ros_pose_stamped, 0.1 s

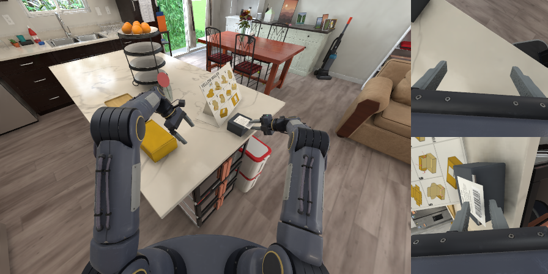R 738 -282 81, 56 66 -50, -32 -38 -87, 32. L 583 84 166, -11 -56 -82, -97 24 -3, 110. Base. Head 0 46. Camera 55 -1 683, 69 0 -72, 0 -100 0
right_pose: {position: {x: 0.7376, y: -0.2822, z: 0.0809}, orientation: {x: -0.812, y: 0.299, z: -0.174, w: 0.470}}
right_gripper: {position: 0.0324}
left_pose: {position: {x: 0.5831, y: 0.0841, z: 0.1661}, orientation: {x: 0.585, y: -0.753, z: 0.199, w: 0.226}}
left_gripper: {position: 0.1098}
base: {forward: 0.0000, left: 0.0000, turn_left: 0.000}
head: {pan: -0.001, tilt: 0.800}

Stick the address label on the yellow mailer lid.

right_pose: {position: {x: 0.7378, y: -0.2819, z: 0.0809}, orientation: {x: -0.812, y: 0.299, z: -0.174, w: 0.470}}
right_gripper: {position: 0.0003}
left_pose: {position: {x: 0.5831, y: 0.0842, z: 0.1662}, orientation: {x: 0.585, y: -0.753, z: 0.199, w: 0.226}}
base: {forward: 0.0001, left: 0.0000, turn_left: 0.000}
head: {pan: -0.002, tilt: 0.800}
